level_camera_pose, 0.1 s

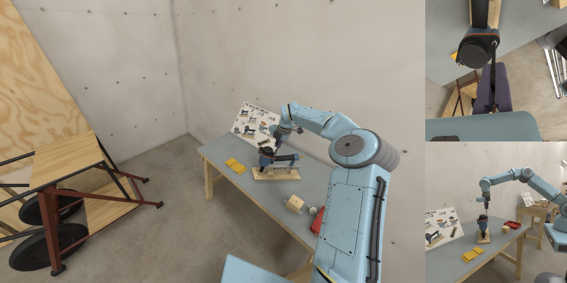R 348 489 572, 0 100 -1, 36 -1 -93, 4. Camera 1582, 0 63 78, 100 0 0
R587622393500600499536499407004

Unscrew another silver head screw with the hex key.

R587622394500600499493499400000
